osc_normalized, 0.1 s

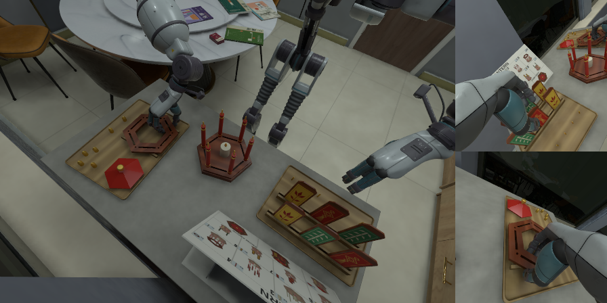R 641 -243 30, 0 -1 -100, 91 -41 1, 36, tips 21 29 153, 34 86 154, 9 86 154. L 567 404 254, 0 -1 -100, -91 41 0, 40, tips 22 -28 153, 34 -88 155, 9 -88 154. Base. Camera 970 216 704, -48 -24 -85, -57 81 9

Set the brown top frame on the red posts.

[0.002, 0.002, 0.035, 0.000, 0.000, 0.000, 0.64, 0.000, 0.000, 0.000, 0.000, 0.000, 0.000, 0.000, 0.000, 0.000, 0.000, 0.000, 0.000, 0.000, 0.000, 0.000, 0.32, 0.000, 0.000, 0.000, 0.000, 0.000, 0.000, 0.000, 0.000, 0.000, 0.000, 0.000, 0.000]
